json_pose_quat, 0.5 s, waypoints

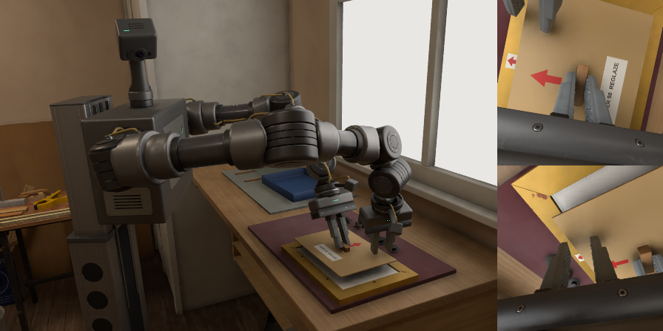R 660 -163 70, 2 28 -96, -98 -20 -8, 26. L 570 -130 68, 21 -43 -88, -90 -44 0, 13. Base. Camera 415 -1068 556, -8 96 -28, 100 6 -5
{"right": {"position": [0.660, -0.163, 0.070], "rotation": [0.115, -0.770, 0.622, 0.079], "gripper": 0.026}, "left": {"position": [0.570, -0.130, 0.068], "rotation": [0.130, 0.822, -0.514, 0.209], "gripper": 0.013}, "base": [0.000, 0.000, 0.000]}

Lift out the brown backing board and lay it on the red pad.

{"right": {"position": [0.650, -0.250, 0.066], "rotation": [0.033, -0.829, 0.558, 0.019]}, "left": {"position": [0.520, -0.025, 0.072], "rotation": [0.131, 0.821, -0.514, 0.209], "gripper": 0.000}}
